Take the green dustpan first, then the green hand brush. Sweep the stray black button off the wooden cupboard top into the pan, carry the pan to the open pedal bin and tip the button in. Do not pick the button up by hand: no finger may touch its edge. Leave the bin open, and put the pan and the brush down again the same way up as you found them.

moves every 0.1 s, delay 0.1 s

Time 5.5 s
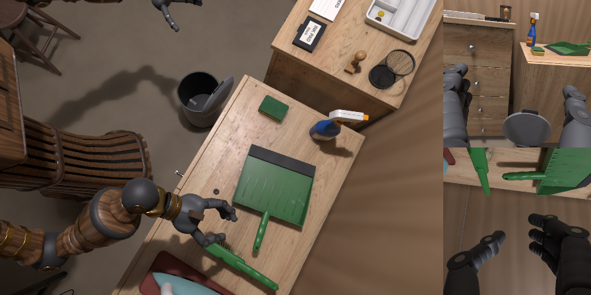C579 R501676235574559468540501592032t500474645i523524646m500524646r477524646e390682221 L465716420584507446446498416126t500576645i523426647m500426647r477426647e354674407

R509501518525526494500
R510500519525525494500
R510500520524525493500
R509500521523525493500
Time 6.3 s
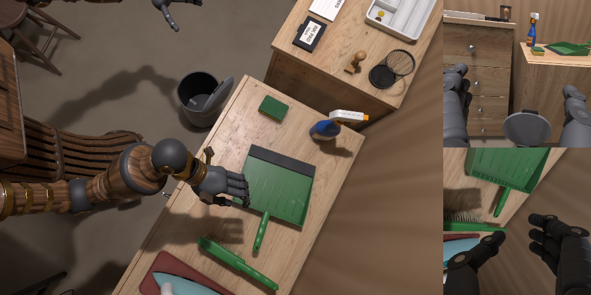C579 R508677251560571464580446526032t500474645i523524646m500524646r477524646e403682251 L465716420584507446446498416126t500576645i523426647m500426647r477426647e355674407

R505499516515517495500
R504499515514515496500
R503499514512513497500
R502498512511512497500
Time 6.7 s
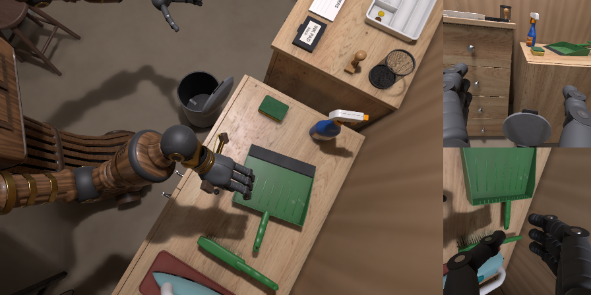C579 R510676259555576466578439490032t500474645i523524646m500524646r477524646e408678260 L465716420584507446446498416126t500576645i523426647m500426647r477426647e355674407

R502499510509510497500
R502499508507508498500
R501499505505505499500
hold
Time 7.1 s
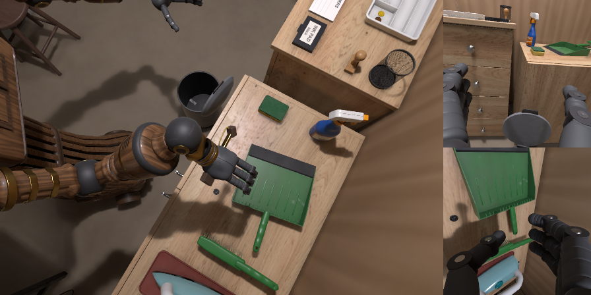C579 R511676262553578468574439473032t500474645i523524646m500524646r477524646e410677263 L465716420584507446446498416126t500576645i523426647m500426647r477426647e355674407

hold
R500499500500500500500
R500501500 L500501500
R500507500e500507501 L500507500e499508500
R500515500e500516501 L500514500e498516500
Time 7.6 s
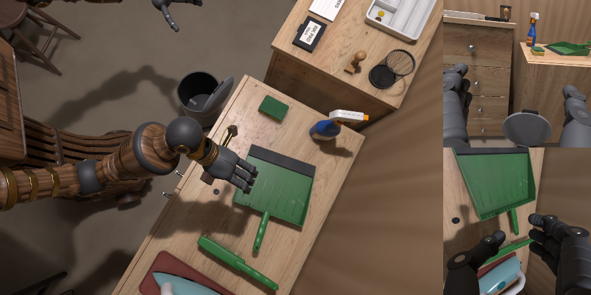C579 R511678262553578468574439473032t500474645i523524646m500524646r477524646e410678263 L466718420584507446446499416126t500576645i523426647m500426647r477426647e355675407

R500521500e500521501 L499520500e499521500
R500524500e498522500 L500524500e503520499
R499524500e498522500 L500525500e504520499
R499523499e498521500 L500523500e503520499
